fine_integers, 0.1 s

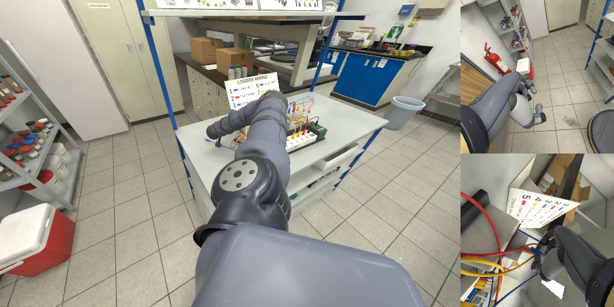R 160 -824 145, -89 -46 -7, 45 -89 6, 0, tips 17 36 105, 19 56 108, 6 45 63, -10 43 56, -22 42 51. L 500 296 244, -17 -30 -94, -86 51 0, 14, tips 17 -27 107, 17 -68 108, 6 -43 74, -10 -41 66, -21 -39 60. Base. Head -76 42. Camera 71 -83 569, 18 -72 -67, -97 -24 0
16045,-82374,14534,20220,4236,-18529,0,1668,3640,10516,1859,5592,10781,629,4481,6274,-1022,4336,5588,-2184,4184,5088,50007,29627,24350,14027,-24563,2534,1389,1742,-2666,10660,1736,-6767,10795,621,-4343,7399,-1013,-4055,6609,-2146,-3893,5960,0,0,0,-13306,7342

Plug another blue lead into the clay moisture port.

15952,-82295,16036,21411,4664,-17603,21,2007,5390,9477,2256,3859,9629,630,4484,6268,-1036,4365,5566,-2144,4183,5087,49931,29764,24353,14025,-24562,2557,1394,1753,-2653,10684,1736,-6771,10790,620,-4344,7410,-1014,-4053,6613,-2061,-3897,5964,1,0,-4,-13282,7342
